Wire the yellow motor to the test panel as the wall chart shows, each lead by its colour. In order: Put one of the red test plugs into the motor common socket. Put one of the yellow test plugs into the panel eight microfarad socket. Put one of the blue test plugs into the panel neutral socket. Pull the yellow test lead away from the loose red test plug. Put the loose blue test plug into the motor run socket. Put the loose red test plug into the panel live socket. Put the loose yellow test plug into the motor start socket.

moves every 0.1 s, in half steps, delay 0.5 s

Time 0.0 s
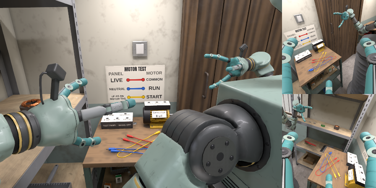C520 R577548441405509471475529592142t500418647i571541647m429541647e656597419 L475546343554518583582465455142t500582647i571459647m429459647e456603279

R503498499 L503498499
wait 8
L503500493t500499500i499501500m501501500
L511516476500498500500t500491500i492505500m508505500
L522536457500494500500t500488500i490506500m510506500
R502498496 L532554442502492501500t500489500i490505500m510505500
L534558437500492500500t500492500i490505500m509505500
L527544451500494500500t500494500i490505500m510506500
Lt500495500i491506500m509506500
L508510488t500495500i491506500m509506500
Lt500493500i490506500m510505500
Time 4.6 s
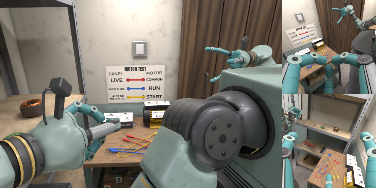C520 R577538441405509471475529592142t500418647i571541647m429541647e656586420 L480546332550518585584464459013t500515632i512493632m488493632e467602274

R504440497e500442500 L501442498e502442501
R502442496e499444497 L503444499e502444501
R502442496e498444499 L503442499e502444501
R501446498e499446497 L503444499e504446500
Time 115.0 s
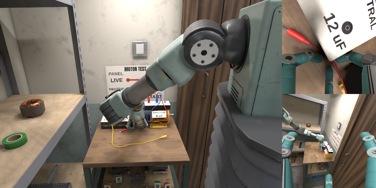C520 R650514437404509527529529591142t500418647i571541647m429541647e705562376 L489641482496596529488471595030t500523633i520488633m480489633e474572397

Lt500496500i495502500m504503500
Lt500496500i495502500m504503500
Lt500496500i495503500m504503500
Lt500495500i495503500m505502500
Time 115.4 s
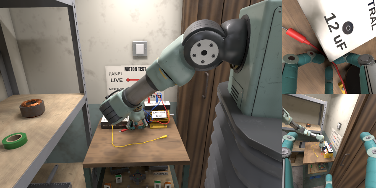C520 R650514437404509527529529591142t500418647i571541647m429541647e705562376 L489641482496596529487471595021t500517633i516491633m484490633e474572397

Lt500495500i495503500m505502500
Lt500495499i495503499m505502499
Lt500494499i494504498m505503499
Lt500498499i497502498m502501499
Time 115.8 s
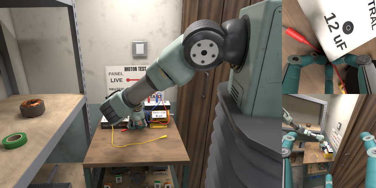C520 R650514437404509527529529591142t500418647i571541647m429541647e705562376 L489641482496596529487471595009t500512633i510494633m489494633e474572397

Lt500494496i492505494m507504495
Lt500490492i487508489m512508490
Lt500487490i484510485m515509487
Lt500488491i484509486
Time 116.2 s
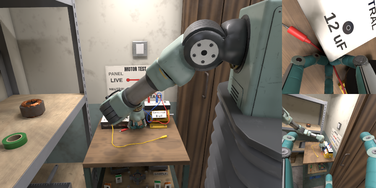C520 R650514437404509527529529591142t500418647i571541647m429541647e705562376 L489641482496596529487471595002t500509634i508495635m492495634e474572397

hold
hold
hold
hold
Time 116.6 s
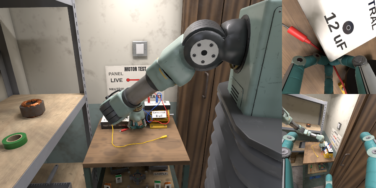C520 R650514437404509527529529591142t500418647i571541647m429541647e705562376 L489641482496596529487471595001t500508634i507496635m492495634e474572397

hold
L499502497498500499500
L500504496496500498500
L501506489492500498500
L501504483486500498500
L502500472475502497500
L502498463469502496500
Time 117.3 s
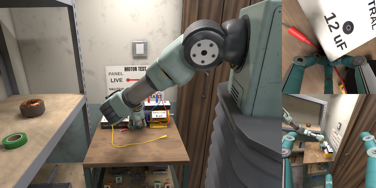C520 R650514437404509527529529591142t500418647i571541647m429541647e705562376 L489641482496596529487471595000t500507634i507496635m493495633e474572397

L501498450465500495500
L500496438467498495500e498494508
L503496428474484494500
L503496424482470496500
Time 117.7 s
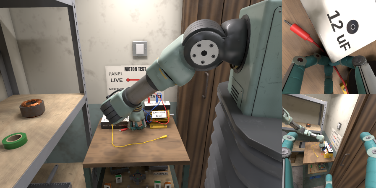C520 R650514437404509527529529591142t500418647i571541647m429541647e705562376 L489642480497597523487477596000t500507634i507496635m493495633e474571399

L504496422490456498500
L503496424496450500500
L502496435498448499500
L503496446500450500500
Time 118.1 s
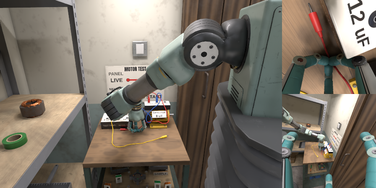C520 R650514437404509527529529591142t500418647i571541647m429541647e705562376 L489642471499600506486494599000t500507634i507496635m493495633e474570400

L501492465500462500500
L500486480500476500500m514509488
L500478491500480504500t500493494i490506490m510507492
L499470497500474509500t500501497i499501495m501502496
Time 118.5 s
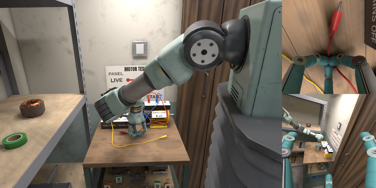C520 R650513437404509527529529591142t500418647i571541647m429541647e705562376 L489642461499600502466498594000t500507634i507496635m493495633e470569395

L500468500500464513500t500507499i505497498m495498499
L499468502501456516500t500507499i506496498m494497499e508500517
L497472501502452519500t500507500m494497501
L497476501502452519500t500502500m497499500
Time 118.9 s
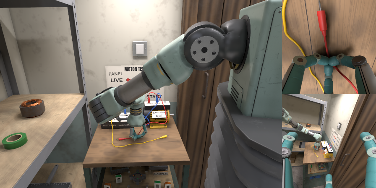C520 R650514437404509527529529591142t500418647i571541647m429541647e705562376 L489641456499600502447498585000t500507634i507496635m493495633e466567390

L496478503504450520500m499500500
L496480503506450520500
L496482505508450521500
L494484504509450522500
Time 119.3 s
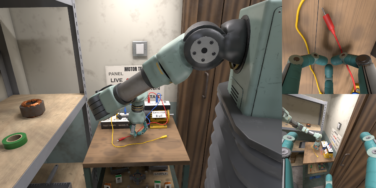C520 R650514437404509527529529591142t500418647i571541647m429541647e705562376 L489637456491600501431493572013t500515632i512493632m487493632e466565392

L493486506510450520500
L490488506512450521500
L489488508515452520500
L488490507515452520500
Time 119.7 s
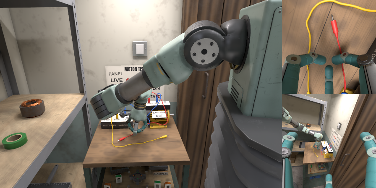C520 R650514437404509527529529591142t500418647i571541647m429541647e705562376 L488634457480598500416483552014t500515632i513492632m486492632e467566395

L488490507515456520500e524518516
L487492509514460518500
L485494508512466517500
L485494508510474511500
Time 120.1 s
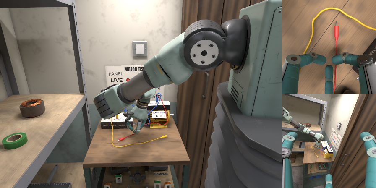C520 R650514437404509527529529591142t500418647i571541647m429541647e705562376 L486632458470595499408471528014t500515632i513492632m486492632e469567397

L489496506507482508500
hold
hold
hold
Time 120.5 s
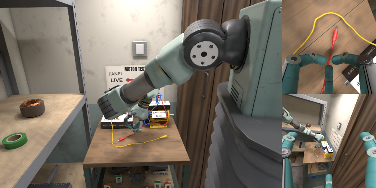C520 R650514437404509527529529591142t500418647i571541647m429541647e705562376 L484631460461592499408461504014t500515632i513492632m486492632e472569399

hold
L495504496500488500500
L490510493500474500500
L484514492500464500500
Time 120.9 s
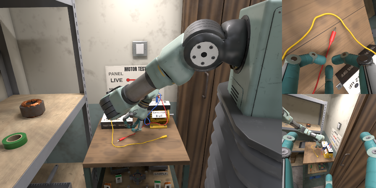C520 R650514437404509527529529591142t500418647i571541647m429541647e705562376 L482631461458591498409458496014t500515632i513492632m486492632e473569400

L482518491500458500500
L480518491500456500500
L481518489500456500500
L479520488499458502500
L479524488499462502500
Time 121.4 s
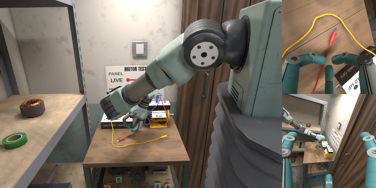C520 R650514437404509527529529591142t500418647i571541647m429541647e705562376 L481632460458591495410458490014t500515632i513492632m486492632e474570401

L479528488499464502500
L479528488502466501500
L485524491502474501500
L490518493
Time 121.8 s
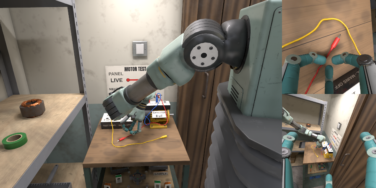C520 R650514437404509527529529591142t500418647i571541647m429541647e705562376 L479635459460591487414458472014t500515632i513492632m486492632e476570402

L495512496
L499504497
hold
L502500496t500497501i497502501m503502501
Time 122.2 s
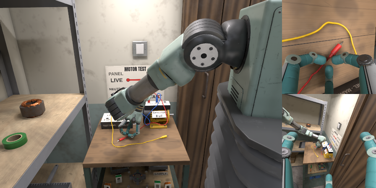C520 R650514437404509527529529591142t500418647i571541647m429541647e705562376 L476639457463590479421457456014t500515632i513492632m486492632e478572403

Lt500496501i496502501m504502501
Lt500496501i496502500m504502500
Lt500497501i495503500m505503500
L499502497t500497501i495503500m505503500
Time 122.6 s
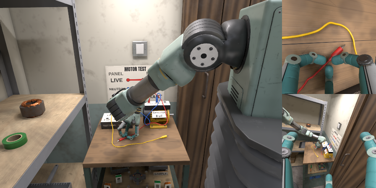C520 R650514437404509527529529591142t500418647i571541647m429541647e705562376 L474642457464591477424457450014t500515632i513492632m486492632e479572404

L499500497t500496501i495503500m505503500
Lt500496500i495503499m505503499
Lt500495500i494503499m506503499
Lt500495499m507503498
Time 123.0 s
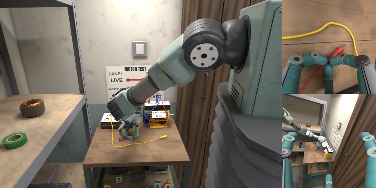C520 R650514437404509527529529591142t500418647i571541647m429541647e705562376 L475642457464590477424457450005t500510632i510494633m490494633e479572404

Lt500494499i493504498m507504498
Lt500495497i493504495m507504495
L498498495t500488490i483510484m517509484
L498492495t500480482i474515471m526515471
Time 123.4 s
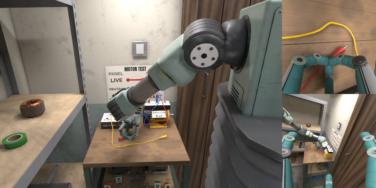C520 R650514437404509527529529591142t500418647i571541647m429541647e705562376 L475642457464591477424458450000t500507633i507496634m493496634e479572404

L497480496t500475476i469517460m531517460
L499466497
L501450498
L501440498
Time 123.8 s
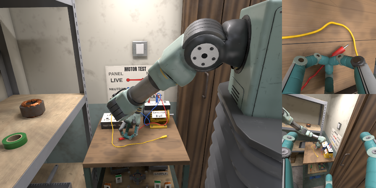C520 R650514437404509527529529591142t500418647i571541647m429541647e705562376 L475642457464591477424458450000t500506635i507497636m493497636e479572404

L501450498
L501468498
hold
hold
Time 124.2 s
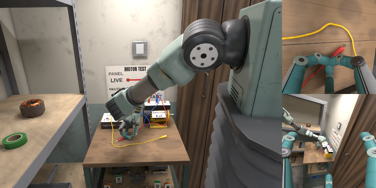C520 R650514437404509527529529591142t500418647i571541647m429541647e705562376 L474640457464591477424457450000t500505634i507498635m493498635e478572403

L501496498
hold
L499492497e506506501
L498476499507498499500
